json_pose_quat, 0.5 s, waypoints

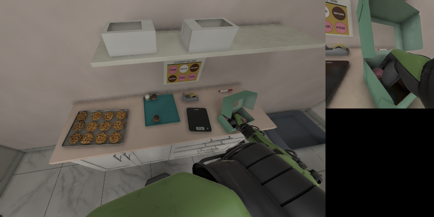R 358 -633 42, 55 17 -82, 66 -69 30, 26, tips 15 18 124, 15 76 125, 6 44 70, -10 40 63. Base. Camera 119 -25 765, 56 -20 -80, -34 -94 0
{"arm": {"position": [0.358, -0.633, 0.042], "rotation": [0.037, 0.871, 0.391, 0.297], "gripper": 0.026, "thumb": [0.015, 0.018, 0.124], "index": [0.015, 0.076, 0.125], "middle": [0.006, 0.044, 0.070], "ring": [-0.010, 0.040, 0.063]}, "base": [0.000, 0.000, 0.000]}

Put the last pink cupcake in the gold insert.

{"arm": {"position": [0.358, -0.633, 0.043], "gripper": 0.036, "thumb": [0.014, 0.011, 0.124], "index": [0.015, 0.081, 0.126], "middle": [0.006, 0.044, 0.073], "ring": [-0.010, 0.040, 0.066]}}
